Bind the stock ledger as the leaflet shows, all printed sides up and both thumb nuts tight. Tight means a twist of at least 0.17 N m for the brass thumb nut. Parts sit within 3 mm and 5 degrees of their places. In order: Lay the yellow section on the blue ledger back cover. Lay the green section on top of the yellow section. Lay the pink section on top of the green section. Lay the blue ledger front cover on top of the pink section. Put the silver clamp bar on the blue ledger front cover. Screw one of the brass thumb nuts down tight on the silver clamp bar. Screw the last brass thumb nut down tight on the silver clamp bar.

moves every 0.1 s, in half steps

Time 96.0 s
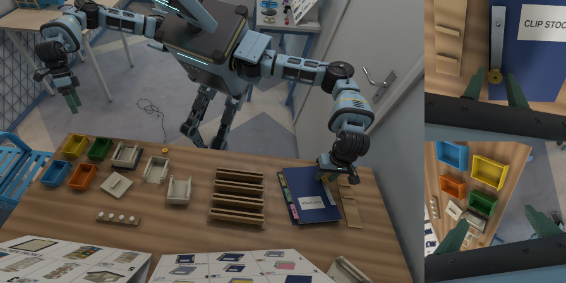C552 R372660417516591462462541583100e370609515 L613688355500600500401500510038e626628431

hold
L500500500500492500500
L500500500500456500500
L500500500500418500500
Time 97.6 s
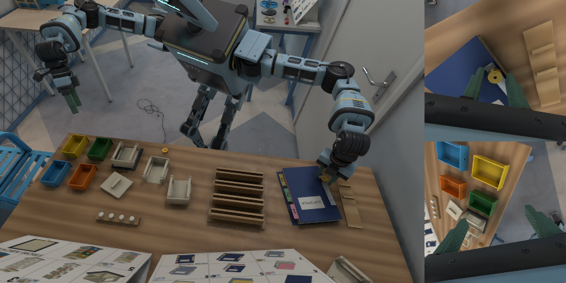C552 R372660417516591462462541583100e370608515 L613688355500600500579500439038e626628431

L500502500500398500500
L500500500500396500500
L500498500500396500500
L500500500499396498500
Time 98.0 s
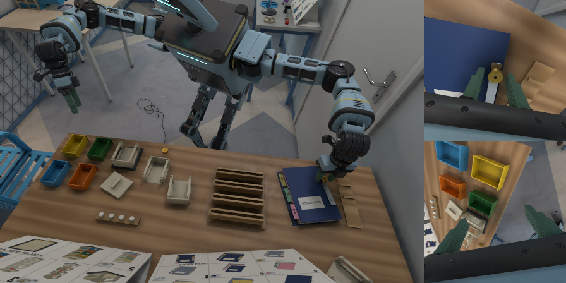C552 R372660417516591462462541583100e370608515 L612688355500600500599500512038e626627431

L500500500499396498500e500504500
L500500500500398500500
L500500500500398500500
L500500500500396500500
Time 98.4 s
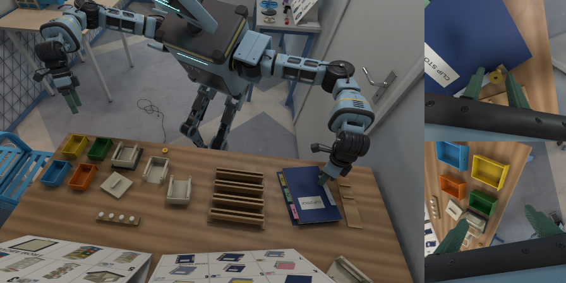C552 R372660417516591462462541583100e370609515 L612688355500600500562500579038e626627431

L500500500500396500500
L500500500500396500500e501502504
L500500500500396500500
L500500500500398500500
